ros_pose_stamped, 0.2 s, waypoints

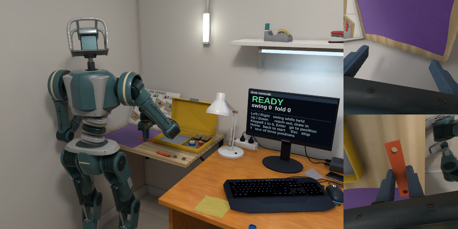R 315 -174 71, 1 0 -100, -98 18 -1, 21. L 428 197 146, 56 -11 -82, -71 45 -54, 110. Base. Camera -1352 -874 813, 91 28 -31, 29 -96 -2
right_pose: {position: {x: 0.3146, y: -0.1738, z: 0.0713}, orientation: {x: -0.639, y: 0.769, z: -0.002, w: 0.003}}
right_gripper: {position: 0.0209}
left_pose: {position: {x: 0.4276, y: 0.1966, z: 0.1461}, orientation: {x: -0.486, y: 0.822, z: -0.199, w: 0.220}}
left_gripper: {position: 0.1100}
base: {forward: 0.0000, left: 0.0000, turn_left: 0.000}

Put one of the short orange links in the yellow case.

right_pose: {position: {x: 0.3221, y: -0.2143, z: 0.0742}, orientation: {x: -0.635, y: 0.773, z: 0.000, w: -0.002}}
right_gripper: {position: 0.0099}
left_pose: {position: {x: 0.4275, y: 0.1964, z: 0.1462}, orientation: {x: -0.486, y: 0.822, z: -0.199, w: 0.220}}
base: {forward: -0.0001, left: 0.0000, turn_left: 0.000}
